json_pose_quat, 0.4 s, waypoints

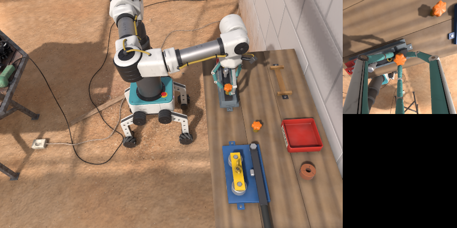R 432 -506 941, 0 0 -100, -76 -65 0, 43, tips 0 -28 199, 24 14 200, -24 14 199. Base. Camera 294 -1316 1865, -8 60 -80, 99 0 -11
{"arm": {"position": [0.432, -0.506, 0.941], "rotation": [0.001, 0.909, -0.416, -0.002], "gripper": 0.043, "thumb": [0.000, -0.028, 0.199], "index": [0.024, 0.014, 0.200], "middle": [-0.024, 0.014, 0.199]}, "base": [0.000, 0.000, 0.000]}

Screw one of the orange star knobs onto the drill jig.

{"arm": {"position": [0.432, -0.506, 0.942], "rotation": [-0.001, 0.991, 0.133, -0.002], "thumb": [0.000, -0.027, 0.200], "index": [0.024, 0.013, 0.200]}}
